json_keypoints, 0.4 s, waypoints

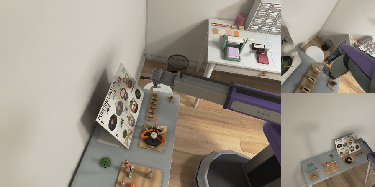R 640 -482 119, 0 0 -100, -29 -96 0, 15, tips 15 33 122, 23 63 123, 7 63 123, -8 32 78, -18 32 70. Base. Camera 803 346 1070, -5 -62 -78, -100 7 1
{"arm": {"points": [640.3, -481.5, 238.9, 645.5, -464.7, 118.9, 635.4, -498.3, 118.9], "thumb": [15.0, 32.7, 121.7], "index": [23.5, 62.5, 122.8], "middle": [6.7, 62.9, 123.4], "ring": [-8.4, 31.8, 77.9], "little": [-18.5, 31.9, 70.1]}, "base": [0.0, 0.0, 0.000]}

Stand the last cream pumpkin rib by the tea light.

{"arm": {"points": [640.3, -480.7, 229.7, 645.7, -464.5, 109.6, 635.4, -498.4, 109.7], "thumb": [15.3, 33.0, 121.8], "index": [23.5, 62.4, 123.0], "middle": [6.7, 62.2, 123.4], "ring": [-8.4, 31.6, 76.9], "little": [-18.3, 32.1, 70.5]}}
